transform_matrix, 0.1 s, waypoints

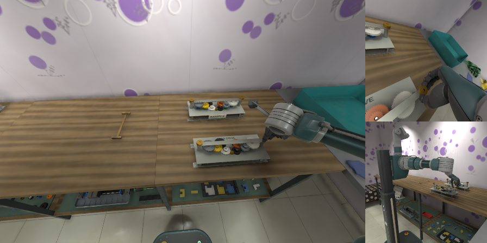R 438 -392 114, 1 0 -100, 51 -86 0, 17, tips 14 29 125, 23 63 125, 6 60 125, -10 43 56, -22 42 51. Base. Camera 130 -10 589, 67 -5 -74, -7 -100 0
matrix: 0.858 0.513 0.010 0.438 0.513 -0.858 0.002 -0.392 0.010 0.003 -1.000 0.114; gripper: 0.017; thumb: 0.014 0.029 0.125; index: 0.023 0.063 0.125; middle: 0.006 0.060 0.125; ring: -0.010 0.043 0.056; little: -0.022 0.042 0.051
base: 0.000 0.000 0.000

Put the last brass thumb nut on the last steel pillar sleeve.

matrix: 0.883 0.469 0.004 0.438 0.469 -0.883 -0.003 -0.393 0.003 0.004 -1.000 0.114; gripper: 0.020; thumb: 0.017 0.028 0.125; index: 0.023 0.066 0.125; middle: 0.006 0.062 0.125; ring: -0.010 0.043 0.055; little: -0.021 0.041 0.052
